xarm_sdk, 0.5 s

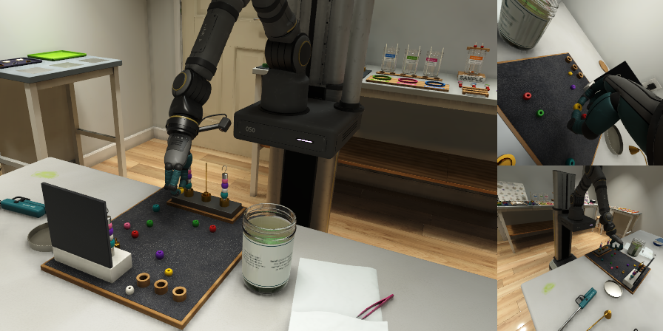R 545 -10 826, 6 1 -100, 96 26 6, 4, tips 14 26 90, 15 49 92, 5 37 58. Base. Camera 1120 427 1201, -82 -41 -40, -46 89 4
arm.set_servo_cartesian([545.3, -10.3, 826.2, 176.6, 0.2, 105.3])
arm.set_gripper_position(40)
arm.move_thumb(14.5, 26.2, 89.9)
arm.move_index(15.2, 48.6, 91.6)
arm.move_middle(5.5, 36.6, 57.7)
base.move(0.0, 0.0, 0.0)

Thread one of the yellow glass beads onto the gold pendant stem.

arm.set_servo_cartesian([458.8, -8.7, 866.9, 177.1, -0.3, 97.5])
arm.set_gripper_position(10)
arm.move_thumb(14.7, 27.2, 89.6)
arm.move_index(15.2, 46.8, 90.6)
arm.move_middle(5.4, 36.6, 58.0)
base.move(0.0, 0.1, 0.0)
